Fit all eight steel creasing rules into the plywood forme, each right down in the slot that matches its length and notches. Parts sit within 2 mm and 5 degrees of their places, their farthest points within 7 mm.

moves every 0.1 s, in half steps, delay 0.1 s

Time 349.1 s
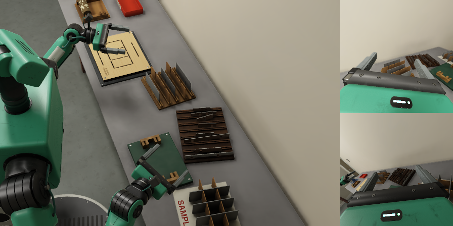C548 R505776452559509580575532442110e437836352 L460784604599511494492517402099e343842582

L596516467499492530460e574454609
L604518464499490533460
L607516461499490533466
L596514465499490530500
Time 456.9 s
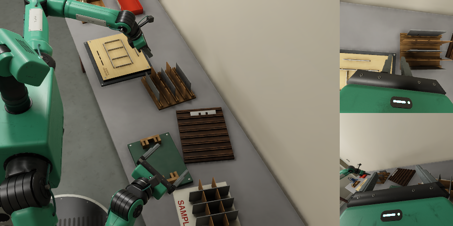C548 R505776452559509580575532442110e437836352 L483820624543589513527501404025e368762635

L588496417501506498500
L587496419501504498500e614526500
L588498420500504497500e617520489
L590496418500506497500
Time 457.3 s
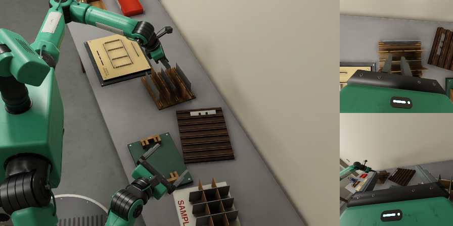C548 R505776452559510580575532442110e437836352 L503820606545589511523500403025e392768636

L588498417
L587498419501504498500
L588496417501506496500
L587496419500506497500
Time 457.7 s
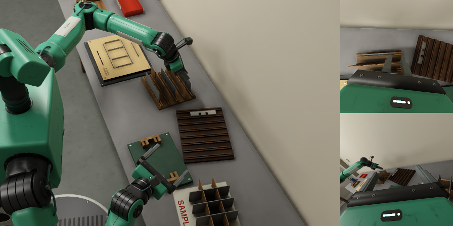C548 R505776452559509580575532442110e437836352 L525820586546588509519501402025e423774628

L586498420501506498500e601510448
L587498419501504498500e603504440
L586502420500504497500e592506438
L575526430500506497500
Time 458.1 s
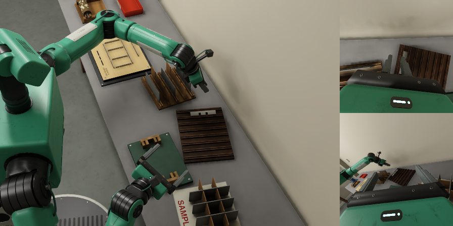C548 R505776452559509580575532442110e437836352 L543820570547588508516501401025e440775619

L556554447
L530570473501504496500
L508568494
L496554502
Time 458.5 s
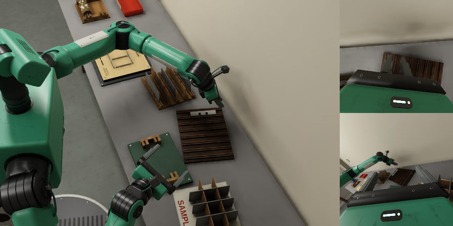C548 R505776452559509580575533442110e436835352 L556830558549587507512501401025e452780609

L496532502
L497514500500502500500
L497504500
hold
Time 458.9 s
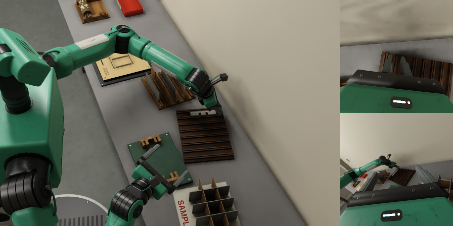C548 R505776452559509580575532442110e436835351 L556839558549587506511501401025e452784608

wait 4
L499498502
hold
hold
L497498500
hold
hold
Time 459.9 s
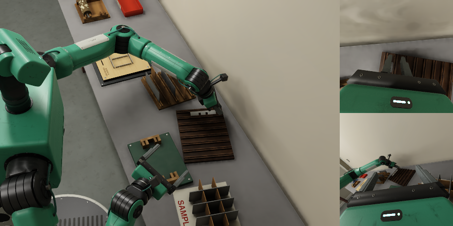C548 R505776452559509580575532442110e436835351 L556839559549587506511501401025e452784608

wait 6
L503510500
L506522499
L503524500
L500516500
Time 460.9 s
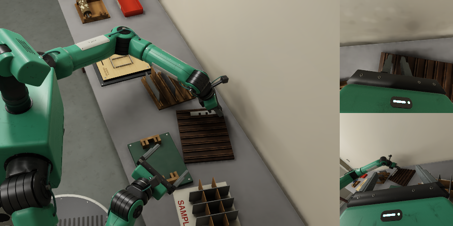C548 R505776452559509580575532442110e436835351 L556842558549587506511501401025e452786608

L494512501
L490510500
L484504500
L478500498
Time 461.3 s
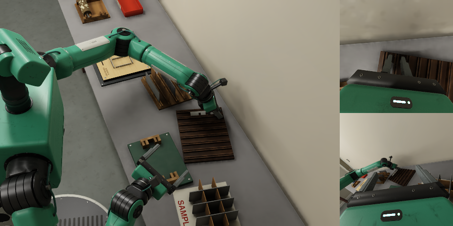C548 R505776452559509580575532442110e436835351 L555845558549587506511501401025e452787608

L477498497
L477498497
L478498498
L481498498
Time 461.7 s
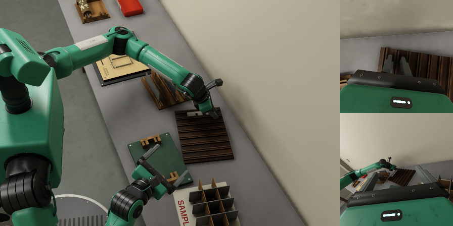C548 R505776452559509580575532442110e436835351 L551845558549587506511501401025e449787610

hold
L496498499
hold
hold
L497498500498498509500
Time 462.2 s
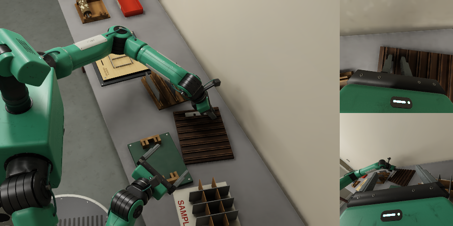C548 R505776452559509580575532442110e436835351 L549845558549587506511501401025e448787611

L499500502497496516500
L502502501497496526500e532486477
L498500499495494532500
L491498498496496530500
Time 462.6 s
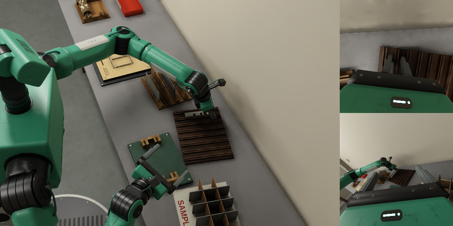C548 R505776452559509580575532442110e437836352 L549846558536593505514500401025e451786608

L481500498496498527500
L474500497497500523500
L473500496496500520500
L477500497497500516500
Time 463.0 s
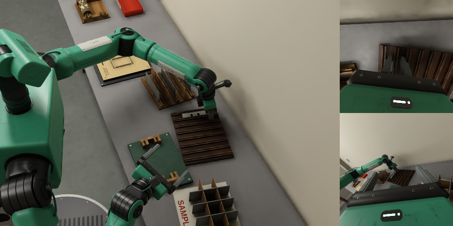C548 R505776452559509580575532442110e437836352 L545846557514599503515500401025e456784604

L483498496498500512500
L488498498499500507500
hold
L497498500
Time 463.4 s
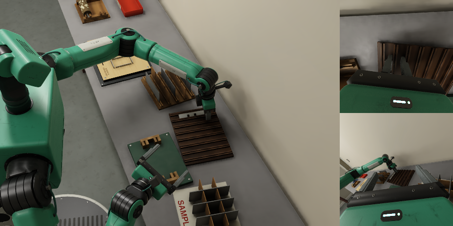C548 R505776452559509580575532442110e437836352 L542846557509600502515500401025e457784603

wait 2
R503500513490496502460
R511502527479492506460
R522504546468486510460
R526506557459482516460
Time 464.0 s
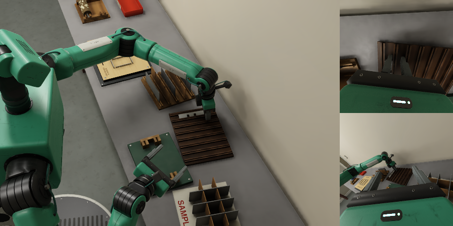C548 R506776455556517581576530442079e444832352 L542846557509600502515501401025e457784603

R529508560453484516460
R529514557452484515460
R527518556450486514500
R525520554450488514500
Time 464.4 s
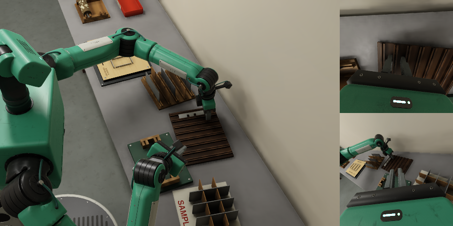C548 R513779468542549576580519443000e471816361 L543846557509600502515501401025e457784603

R527526553452488515500
R530532555456490513500
R537546566468494508500
R543562577482498503500
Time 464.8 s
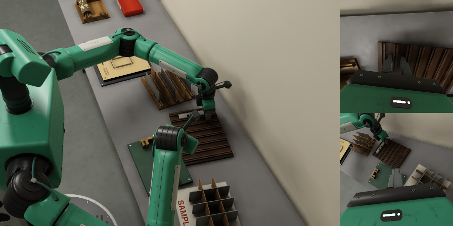C548 R520785480529578556583508445000e489801379 L542846557509600502515501401025e457784603

R543576577487500503500
R540584571490500502500
R538592567492498501500
R536598560492498501500
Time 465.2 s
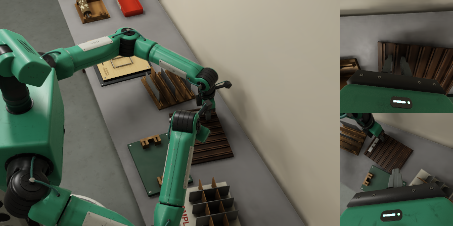C548 R530801497526585546584504446000e493802394 L542846557509600502515500401025e457784603

R533596558492500501500
R531594557492500501500
R524584543493500502500e491524552
R515574525496500502500
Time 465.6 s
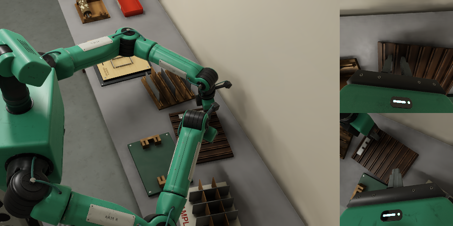C548 R538823510523589539585501447000e493806407 L542846557509600502515500401025e457784604

R507556511497500500500
R500538500498500499500
R497520497
hold
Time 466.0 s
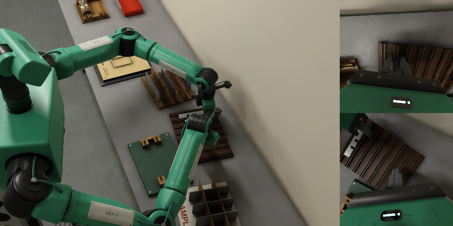C548 R540836514522591536585500447000e491810412 L542846557509600502515500401025e457784604

R498496499500500500500
hold
hold
hold
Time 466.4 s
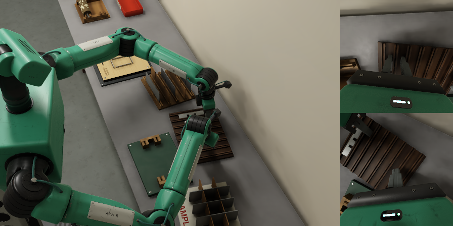C548 R540836514522591536585500447000e491810412 L542846557509600502515500401025e457784604

hold
hold
hold
hold
R498496496
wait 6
R497512500
R496526502
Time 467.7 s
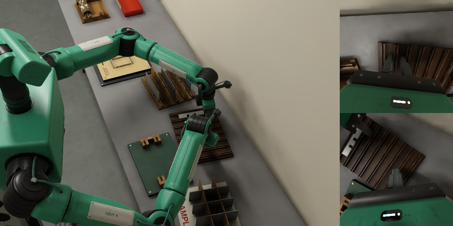C548 R540836514522591536585500447000e491810412 L542846557509600502515500401025e457784604

R496526502
R497516500
R497512500
R498510499
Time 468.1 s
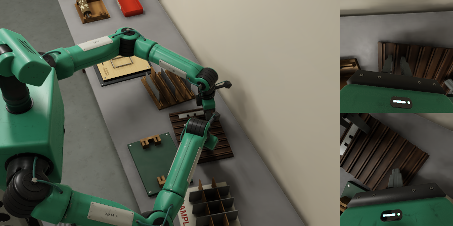C548 R540841514522591536585500447000e490812412 L542846557509600502515500401025e457784604

R498510499
R498512496
hold
hold
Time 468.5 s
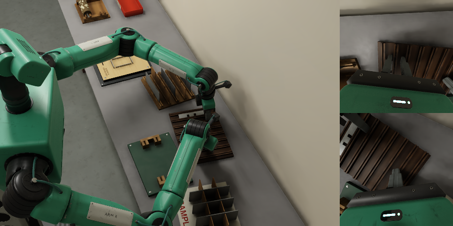C548 R539843515523590536585500447000e489813412 L542846557509600502515500401025e457784603

L498500499499494504500
L497500500498490509500
L496498502498490509500
L493498502499490507500
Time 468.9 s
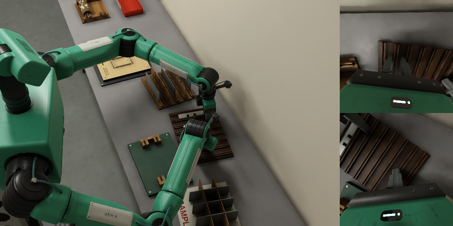C548 R539843515523590536585500447000e489813412 L542846557505600501519500402025e458784602

L487498500499492507500
L483498496
L481498495
L481498495500500503500
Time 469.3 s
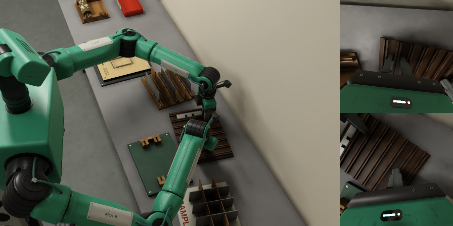C548 R539843515523590536585500447000e489813412 L540846558501600501524500403025e458784603

L488498496
hold
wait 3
L500498497
L501498496
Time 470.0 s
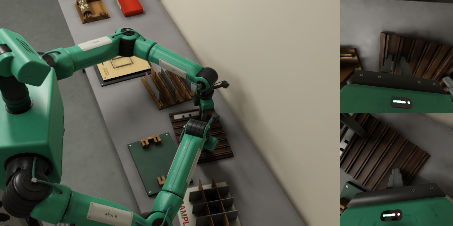C548 R539843515523590536585500447000e489813412 L537846557500600501524501403025e457784603

hold
hold
hold
L488498496
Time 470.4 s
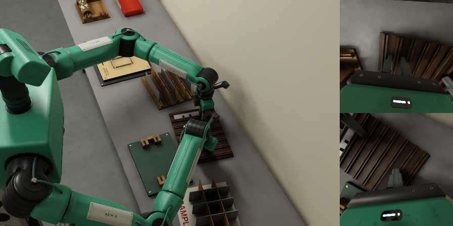C548 R539843515523590536585500447000e489813412 L538846557500600501524501403025e457784603

L478498495
L474498494
L474498491
L474498491
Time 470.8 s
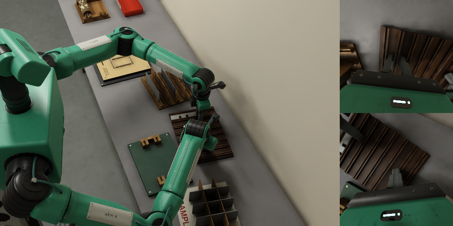C548 R539843515523590536585500447000e489813412 L533846556500600501524501403025e455784605

L474500491
L474500491
L475498493
L477498494
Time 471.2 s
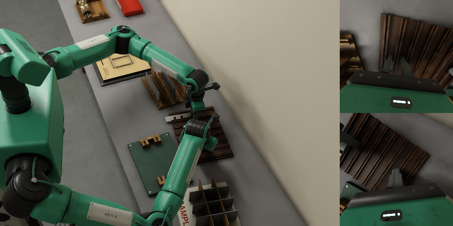C548 R539843515523590536585500447000e489813412 L528846554500600501524501403025e452785608

R500508497 L479496494
R498490496 L488484496
R498466496 L493468496503500500500
R496436489504500498500 L473460496513500503500
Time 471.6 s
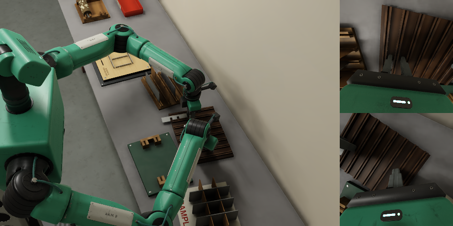C548 R539841514522591536585500447000e490812412 L524844554500600501524501403025e450784610

R491416480505500497500 L448462491523500506500
R485402467507500495500e510478472 L427478485531500507500
R482394459509500495540 L419494483534500509508
R479400444511500493540 L427500485529500508500e514492489
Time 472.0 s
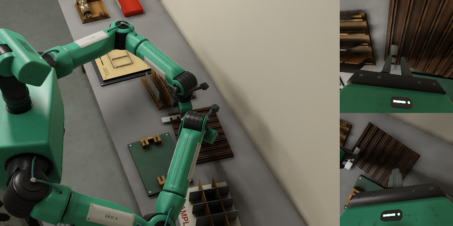C548 R537822509525588540585500447000e492807407 L512838552496598519523520405026e451780610

R474412430511500493540 L443504487523500506500e517480488
R467430417512500494540 L462508492515500504500e513484490
R463444406511500496540 L478512498e507490495
R460454400509500495538 L490508500502500501500
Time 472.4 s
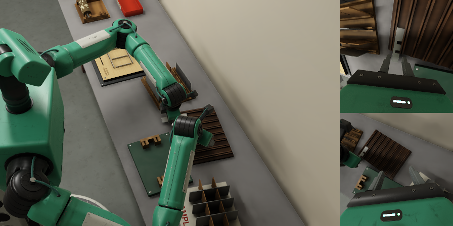C548 R531804493530583547585500447083e491804392 L502840550492594533522534409033e454777608

R458460399509500495500 L497502500
R464464408509500495500
R469472424508498496500
R477478445505498497500
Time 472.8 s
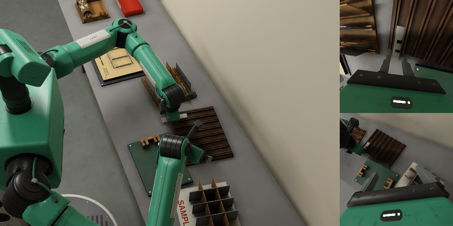C548 R523796473534578553585500447110e484804371 L501841550492594534522535409033e454776608

R485486465
R493494484
R497498495
hold
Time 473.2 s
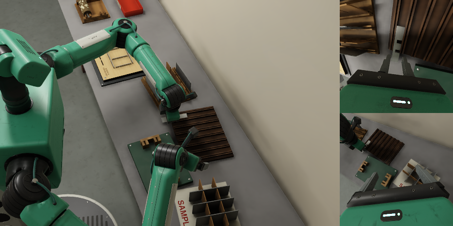C548 R521794466534577554585500447110e479804363 L501841550492594534522535409033e454776608

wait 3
R499500502 L497498500
hold
R497498500
L497500500
R497498500
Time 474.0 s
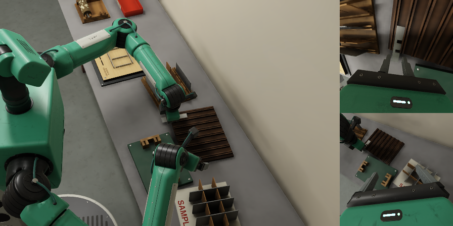C548 R521794466534577554585500447110e479804363 L501841550492594534522535409033e454776608

hold
hold
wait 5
L496508505497500500500
L494518508
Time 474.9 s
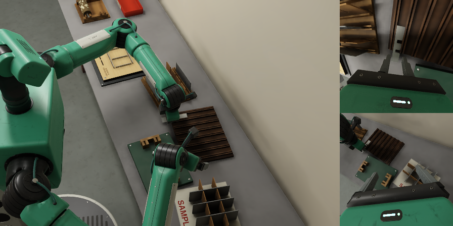C548 R521794466534577554585500447110e479804363 L501841550492594533522534409033e454777608

L495518509497500500500
L496514507498500499500
L496514505498500499500
L496512502
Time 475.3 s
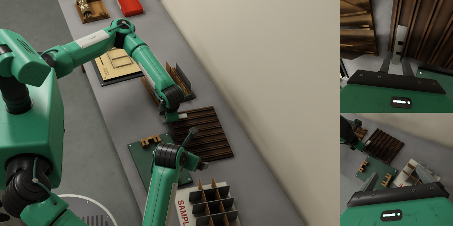C548 R521794466534577554585500447110e479804363 L500845552492594532522533408033e452778610

hold
L499500502
L499498502500500500496
hold
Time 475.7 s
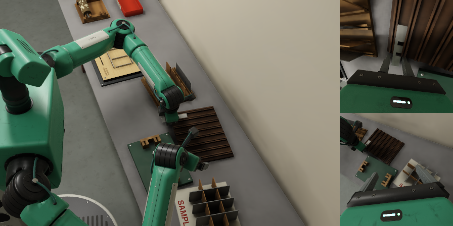C548 R521794466534577554585500447110e479804363 L500847553492595531522532408033e451779610

L498498499
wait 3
L498498499500500500497
L498498499500500500496
hold
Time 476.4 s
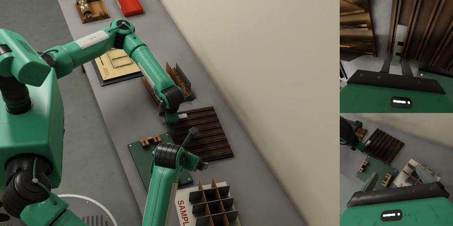C548 R521794466534577554585500447110e479804363 L500847552492595531522532408025e451779610

L497498500501500498497
hold
L497498500500500500500
hold
L500498500
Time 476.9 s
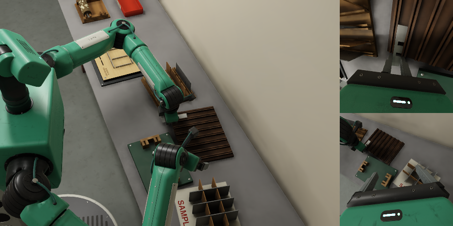C548 R521794466534577554585500447110e479804363 L500847552492595532522532408023e451779610

hold
hold
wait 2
L498496499504500501500
L498496499512500502500
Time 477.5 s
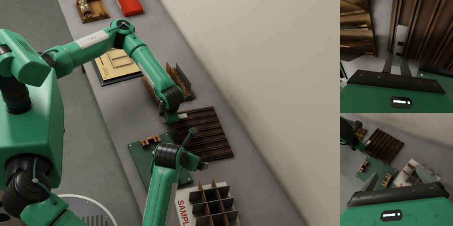C548 R521794466534577554585500447110e479804363 L500847552492595531522532408023e451779610

L498496499516500503500e526490477
L498494499516500505500
L498490499512500504500e522478482
L497490500507500501500e516476487
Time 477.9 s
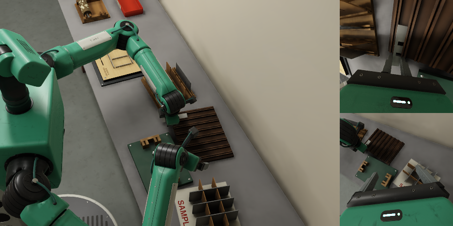C548 R521794466534577554585500447110e479804363 L500846552489590542521543412023e457776606

Re499508504 L497486500e509476495
L497484500e505478497
L498480499496500499500e499476504
L498476499491500498500e495478506
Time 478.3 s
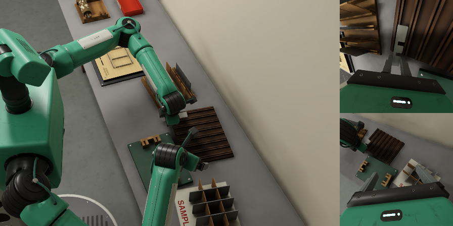C548 R521794466534577554585500447110e479804363 L500844553489589544521545413023e458772605

L497478500491500498500e489482514
L497480500491500498500
hold
L500494500498500499500
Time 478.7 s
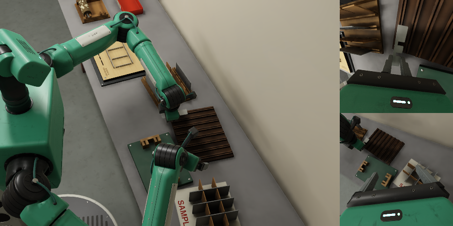C548 R520794466534577554585500447110e479805363 L500840552490592538522539411023e455768608

hold
hold
B499500500
B491501500
B476502500
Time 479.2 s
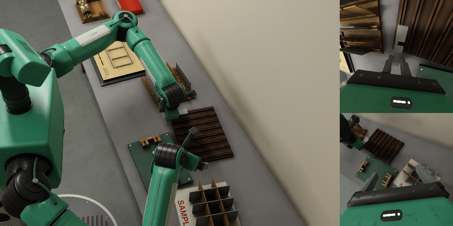C548 R521794466534577554585500447110e479804363 L500839552491592538522539410023e455768608

B461503500
B453504500
B451505499
B457504499
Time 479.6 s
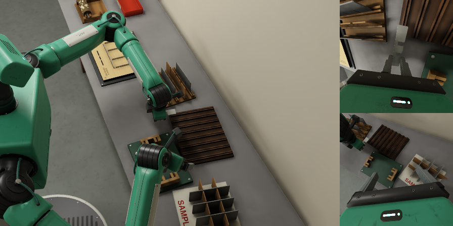C548 R505793465534577554585500447110e464804363 L484839552491592538522539410023e440767608

B470503500
B485501500
hold
hold
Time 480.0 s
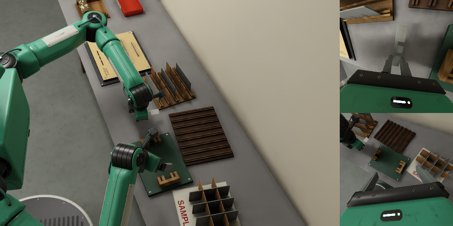C548 R491793465534577554585500447110e450804362 L470839551491592538522539410023e426768606

hold
R490494500501500498500
hold
hold
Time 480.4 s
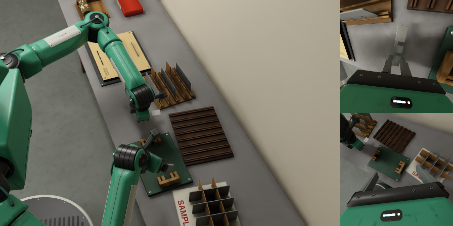C548 R491794465534576555585500447110e450805362 L471839551491592538522539410023e426768607

hold
hold
hold
L497474500
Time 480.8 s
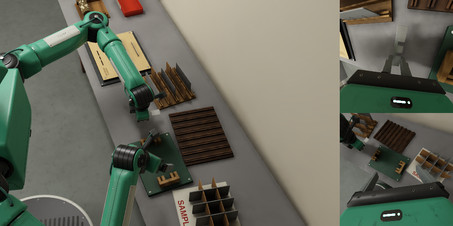C548 R492794465534576555585500447110e450805362 L471839551491592538522539410023e426768607

L496450502498494499500
L488428508496480499500
L478418524493466497500e470444524
L462442554491458495500e442454546
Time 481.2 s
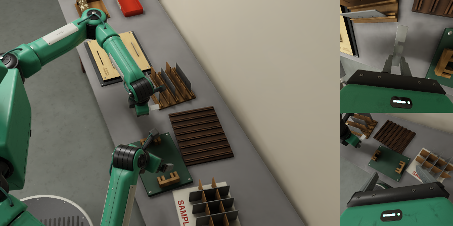C548 R492794465534576555585500447110e450805362 L470830552489593535528537411023e424764609

L443478580491454495500e410488566
L436498592491454495500e395506569
L436500595491456495500e391514561
L436498592492456494500e382510556
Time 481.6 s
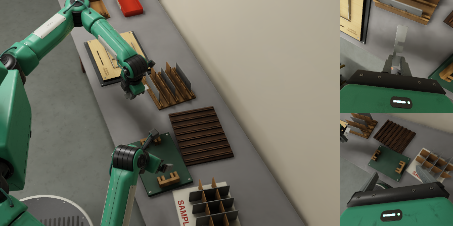C548 R491794465534576555585500447110e450805362 L460823567482596524557530424023e406759622

L437500590495456493500
L438500592495456493500
L438498592495456493500
L438498592496456492500
